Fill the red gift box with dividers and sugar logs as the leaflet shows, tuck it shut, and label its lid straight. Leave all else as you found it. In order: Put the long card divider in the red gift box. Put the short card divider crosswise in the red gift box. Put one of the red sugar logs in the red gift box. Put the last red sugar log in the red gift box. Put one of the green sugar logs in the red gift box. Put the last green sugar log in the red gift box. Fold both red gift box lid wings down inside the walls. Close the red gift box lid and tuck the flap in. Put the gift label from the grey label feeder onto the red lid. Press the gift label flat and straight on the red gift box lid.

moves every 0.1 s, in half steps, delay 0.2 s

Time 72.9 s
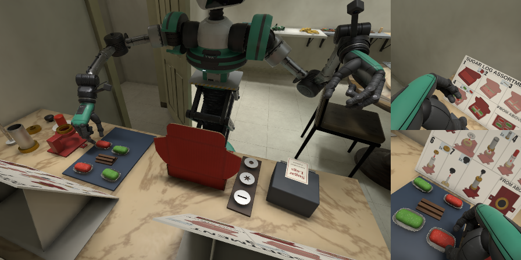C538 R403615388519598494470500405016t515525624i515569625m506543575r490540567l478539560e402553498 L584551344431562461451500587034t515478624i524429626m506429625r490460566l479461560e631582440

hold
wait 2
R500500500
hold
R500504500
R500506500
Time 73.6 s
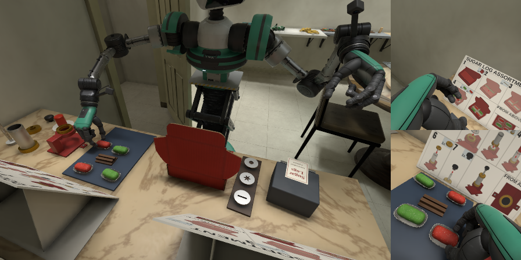C538 R403618388519598494470500405016t515525624i515569625m506543575r490540567l478539560e402554498 L584551344431562461451500587034t515478624i524429626m506429625r490460566l479461560e631582440

R500510500
R500510500
R500510500
R500498500
hold
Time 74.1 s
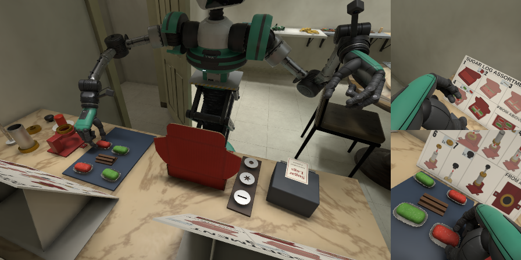C538 R403619388519598493470499405016t515525624i515569625m506543575r490540567l478539560e402555497 L584551344431561461451500587034t515478624i524429626m506429625r490460566l479461560e631582440

R500500500
hold
hold
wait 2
R500502500t499502500i500497500
Rt499504500i500495500
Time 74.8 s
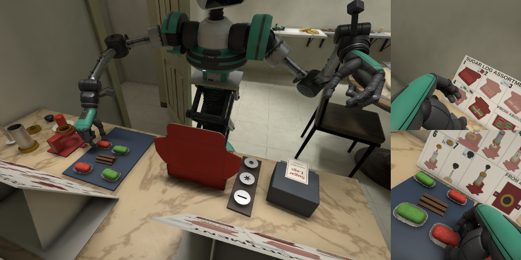C538 R403619388519598494470500405016t515525624i515569625m506543575r490540567l478539560e402555497 L584551344431562461451500587034t515478624i524429626m506429625r490460566l479461560e631582440

Rt500504500
Rt500504500i500494500
Rt500499500i500494500
Rt500501500i500498500
Rt501506499i501494498m500500499r500500499l500500499
Rt501512497i501491497m500500497r500500497l501500497
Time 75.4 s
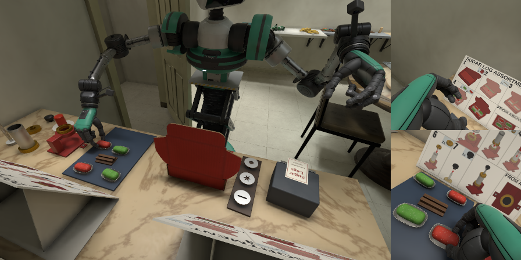C538 R403619388519598493470499405012t515526625i515564626m506543575r490540567l478539560e402555497 L584551344431561461451500587034t515478624i524429626m506429625r490460566l479461560e631582440

Rt501513496i502489496
Rt501513497i502488496m500500497r500500497l501501497
Rm500500497r500500497l501500497
Rm500500497r500500497l501500498
Rm500500497r500500497l500500498
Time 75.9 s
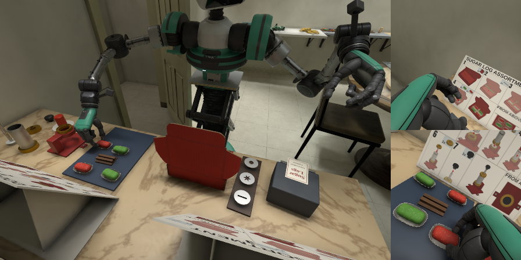C538 R403619388519598494470500405012t515527624i515564625m506544571r490540562l479539556e402555497 L584551344431561461451500587034t515478624i524429626m506429625r490460566l479461560e631582440

R499500502
R499494502m500500497r500500497l500500498
R502482501
R505464498t500509498i501491498m500500497r500501498l500501498
R514452498t501505499i501494499m500501498l500501499
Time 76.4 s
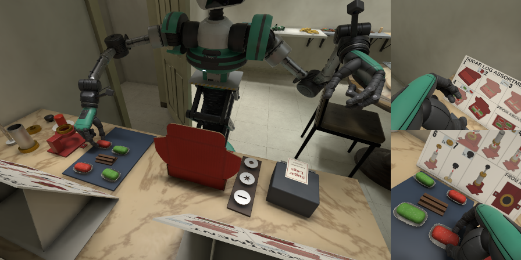C538 R403618388520598494470500405012t515528625i515565625m507544566r491540558l479539553e402554498 L584551344431562461451500587034t515478624i524429626m506429625r490460566l479461560e631582440

R536454492498500504500m500501500r499502500l500501500
R562464489498500508500m500500501r499501501l500501501
R587472483497498512500t500505499m500500502
R603478481496498514500t500507499i501493498m500500501l500500501
R610482480498498514500t500508498i501492497e508498458
